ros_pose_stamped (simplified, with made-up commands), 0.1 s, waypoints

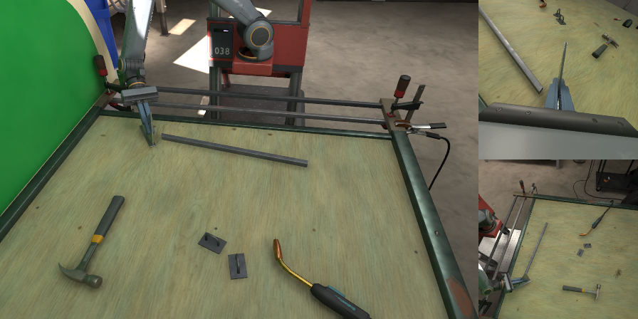R 545 -342 55, 70 42 -58, 58 -80 12, 4. Camera 1440 112 793, -73 -10 -68, -14 99 0
pose: {position: {x: 0.5452, y: -0.3423, z: 0.0546}, orientation: {x: -0.836, y: -0.302, z: -0.449, w: 0.088}}
gripper: {position: 0.0038}

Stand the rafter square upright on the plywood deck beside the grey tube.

pose: {position: {x: 0.5453, y: -0.3421, z: 0.0746}, orientation: {x: -0.836, y: -0.304, z: -0.449, w: 0.089}}
gripper: {position: 0.0000}
